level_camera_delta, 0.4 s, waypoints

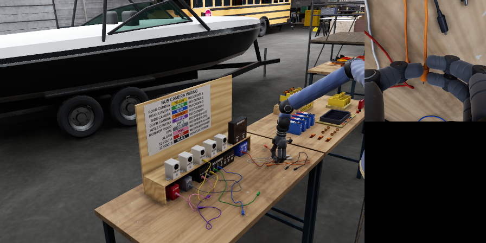R 553 963 1770, -14 99 -6, 17 -4 -98, 3, tips 0 -14 159, 15 10 159, -15 13 161. Base. Camera 1012, -2 35 94, 100 5 0

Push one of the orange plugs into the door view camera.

R499474500500501500497t500513492i500491495m500487493 B500500500
